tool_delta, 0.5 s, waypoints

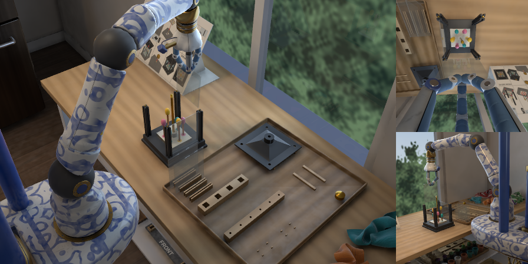R -33 833 1184, 1 100 7, -12 -7 99, 1, tips 0 -9 146, 7 2 146, -8 5 147. Base. Camera 1135, 0 68 73, 100 0 0

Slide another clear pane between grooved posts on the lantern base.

R498500513500500502499t500507496i490500496m513489491 B500500500
